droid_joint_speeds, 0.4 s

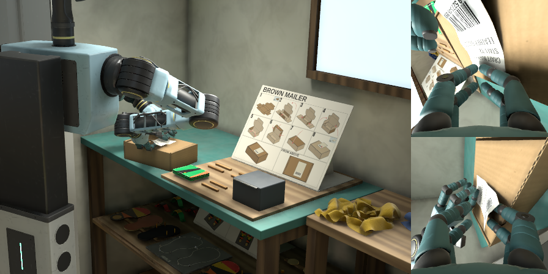R joints 62 24 -106 114 -11 -84 -79, 485 -3 955, 90 12 -42, -42 -6 -91, 32, tips 18 -22 131, 19 27 131, -19 22 131, -19 -22 131. L joints 56 15 -58 55 95 -64 -96, 581 -21 942, 2 -75 -67, 45 60 -66, 0, tips 19 7 130, 19 -10 131, -19 -10 131, -19 10 131. Torso joints 772. Base. Camera -1217 -1153 1561, 84 46 -28, 48 -88 2

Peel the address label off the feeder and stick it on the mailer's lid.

[-0.04, -0.02, -0.03, 0.10, -0.04, -0.13, 0.00, 0.71, 0.000, 0.000, 0.000, 0.000, -0.005, 0.000, 0.000, 0.000, 0.000, 0.000, 0.000, 0.000, 0.00, -0.01, 0.00, -0.02, 0.00, 0.00, -0.01, 0.83, -0.001, 0.007, 0.000, 0.000, 0.000, 0.000, 0.000, 0.000, 0.000, 0.000, 0.000, 0.000, 0.000, 0.000, 0.000, 0.000]
